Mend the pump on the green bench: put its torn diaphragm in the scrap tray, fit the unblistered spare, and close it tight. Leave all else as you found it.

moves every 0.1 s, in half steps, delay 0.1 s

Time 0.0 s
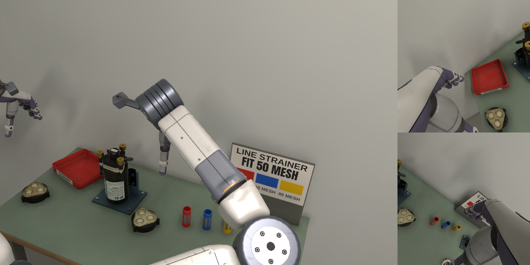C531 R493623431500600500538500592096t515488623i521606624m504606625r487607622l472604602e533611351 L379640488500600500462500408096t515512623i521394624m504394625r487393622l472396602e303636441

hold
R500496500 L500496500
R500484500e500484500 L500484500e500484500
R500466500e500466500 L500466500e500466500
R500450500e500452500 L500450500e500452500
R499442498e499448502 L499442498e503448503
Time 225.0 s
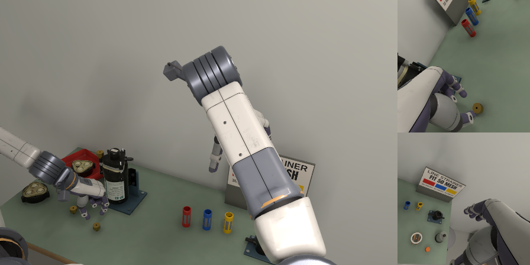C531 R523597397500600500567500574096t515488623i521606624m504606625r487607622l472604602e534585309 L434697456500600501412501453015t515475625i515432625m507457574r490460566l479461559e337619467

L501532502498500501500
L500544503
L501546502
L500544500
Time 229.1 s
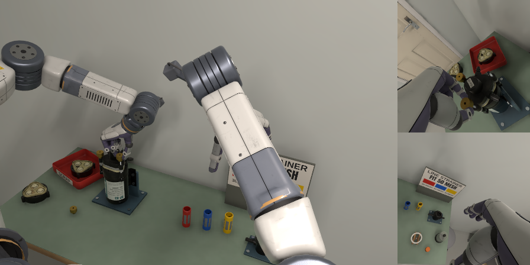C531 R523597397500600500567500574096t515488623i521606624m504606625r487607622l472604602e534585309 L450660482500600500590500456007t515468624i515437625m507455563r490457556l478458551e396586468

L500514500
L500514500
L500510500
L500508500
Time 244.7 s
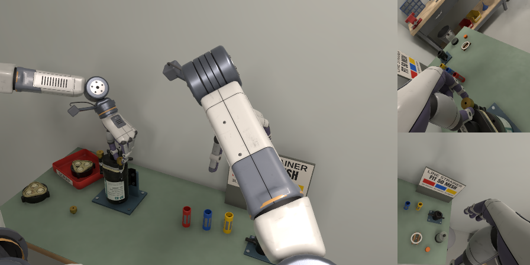C531 R523596397500600500567500574096t515488623i521606624m504606625r487607622l472604602e534585309 L450663482500600500425500567007t515468624i517438625m507455563r490457556l478458551e360598474

L499502498500630500500i501518493
L499500498501630502500e623500483
L499500498501628502500
L500500500502604503500t501489497i502509497
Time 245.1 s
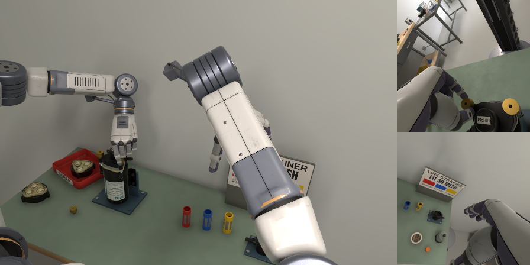C531 R523597398500600500567500574096t515488623i521606624m504606625r487607622l472604602e534585309 L450663482501600499501501600007t516469624i515439625m507455563r490457556l478458551e383600473

L500498500502558503500t499499500i500501500
L498498501504496502500t499501500i500498500
L498496501503436500500t498502500i500497500e452494515
L498494501503394500500
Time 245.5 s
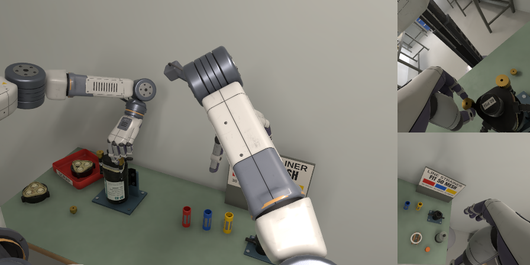C531 R523597397500600500567500574096t515488623i521606624m504606625r487607622l472604602e534585309 L450663482500600499542501591010t517471624i516437625m507455563r490457556l478458551e393600471

L498492501501376502500e389490523
Re500500500 L498492501500372500500i500501500e376488516
L498494501500370500500i500501500e373484508
L498496501502374499500
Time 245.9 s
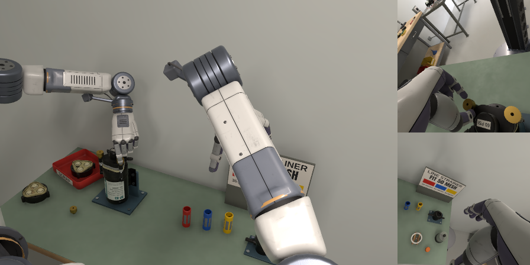C531 R523597398500600500567500574096t515488623i521606624m504606625r487607622l472604602e534584309 L450662482499600500468500595012t516473624i516436625m507455563r490457556l478458551e374599474

L498496501502380499500i500499500m500501504r500501502l500501501e397472493
L500498500500390497500i500498500m500501506r500502506l500502505
L502498499500406497500t500501500m500499504
L502500499500422497500m500499504e467452489
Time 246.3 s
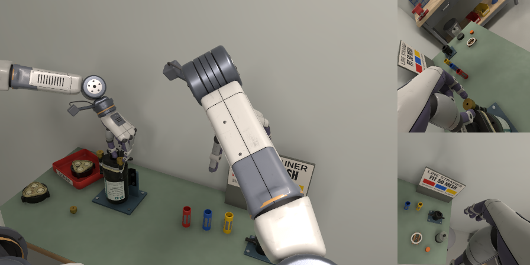C531 R523596397500600500567500574096t515488623i521606624m504606625r487607622l472604602e534584309 L450661482499600500409499542012t516472624i516435625m507456566r490458558l478460553e354594474

L501498502502432499500i499499501m499499503r500500503l501500502
L500498500500434500500
L499500498500436500500t499500500m500500502r500500502l500500502e496476495
L499502498500438500500m500500502r500500502l500500502e490508500
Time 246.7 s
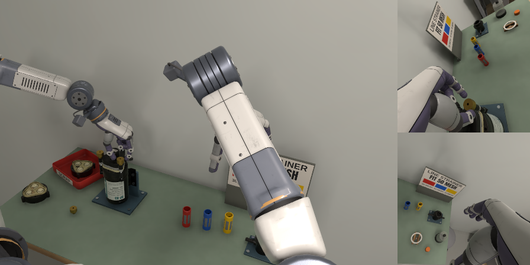C531 R523597397500600500567500574096t515488623i521606624m504606625r487607622l472604602e534585309 L450661482499600500400499494014t516473624i515433626m506455570r490459563l479460557e350585472

L500500500500436500500m500500502e495532504
L501500502500432500500r500501501l501500501e502542506
L502500503502416499500m500500501r500501501l501500501
L501500504502402499500m500501501
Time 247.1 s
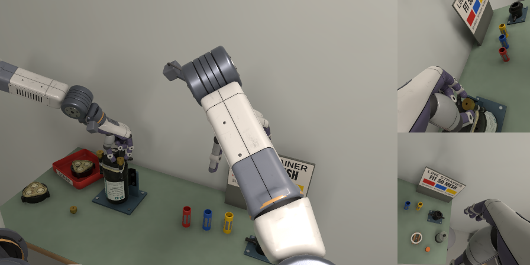C531 R523597397500600500567500574096t515488623i521606624m504606625r487607622l472604602e534585309 L450661481499600499412499453014t515473624i515433626m506455572r490459565l479460559e349589472

L502498503502388499500
L503500500500378500500m500501501
L502502499501374502500m500500501e615502506
L500502500500374503500
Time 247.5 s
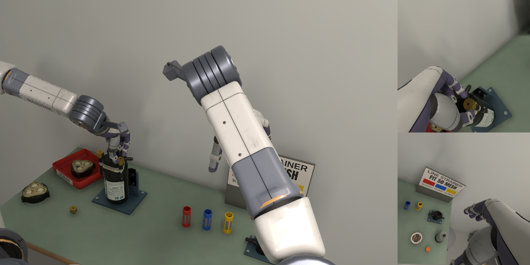C531 R523596397500600500567500574096t515488623i521606624m504606625r487607622l472604602e534585309 L450661482501600500465500406014t515473624i515433626m506456573r490460566l479461559e361592474

L500504500500374503500e615510491
L499508498500372503500e610510485
L499510498500372503500e604482477
L499508498500374503500t500497500i500505500e595464471
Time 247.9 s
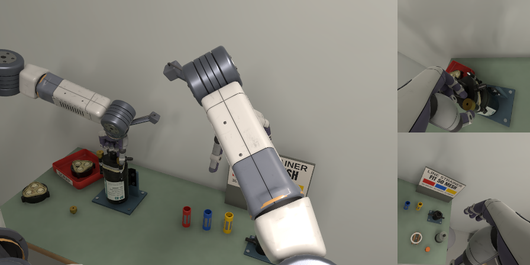C531 R523597397500600500567500574096t515488623i521606624m504606625r487607622l472604602e534585309 L450662482501600500547500412014t515473624i515433626m506456574r490460566l479461559e383593473

L500502500501412502500t500495500e562468477
Lt500497500i500504499
L500502500t501489497i502512496m500500498r500500498l500500499
Lt502485495i503516494m500500497r500500497l500500497
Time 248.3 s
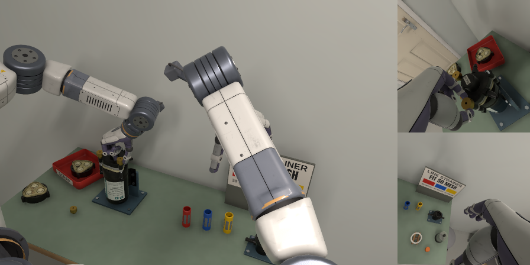C531 R523597397500600500567500574096t515488623i521606624m504606625r487607622l472604602e534585309 L450663482500600501589500455009t515470624i515436626m506456574r490460566l479461559e396589469

Lt502485495i503516495m500500497r500500497
Lt502482494i503518494m500500497r500500497l501500498
Lt502480493i503521492m500500497r500500497l501499498
L500500500500518500500t502481494i503520493m500500497r500500497l501499498
